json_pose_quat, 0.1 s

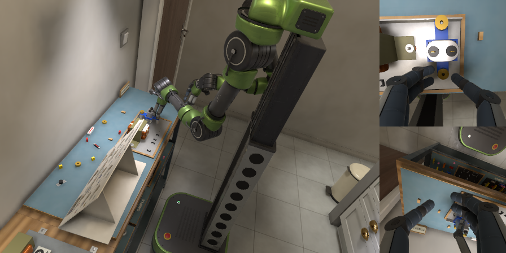R 289 -262 142, 34 0 -94, -38 91 -14, 29, tips 0 -24 145, 12 22 146, -12 22 147. L 405 -135 98, 12 -2 -99, -13 -99 0, 29, tips 0 24 145, 12 -23 147, -12 -23 147. Base. Camera 135 1051 1021, 6 -78 -62, -95 -23 21
{"right": {"position": [0.289, -0.262, 0.142], "rotation": [0.169, -0.203, 0.964, -0.037], "gripper": 0.029, "thumb": [0.000, -0.024, 0.145], "index": [0.012, 0.022, 0.146], "middle": [-0.012, 0.022, 0.147]}, "left": {"position": [0.405, -0.135, 0.098], "rotation": [0.006, 0.996, -0.064, 0.062], "gripper": 0.029, "thumb": [0.000, 0.024, 0.145], "index": [0.012, -0.023, 0.147], "middle": [-0.012, -0.023, 0.147]}, "base": [0.000, 0.000, 0.000]}

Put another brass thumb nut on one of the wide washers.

{"right": {"position": [0.289, -0.262, 0.143], "index": [0.012, 0.023, 0.147], "middle": [-0.012, 0.023, 0.147]}, "left": {"position": [0.419, -0.107, 0.136], "rotation": [0.026, 0.977, -0.188, 0.099], "middle": [-0.012, -0.022, 0.147]}}
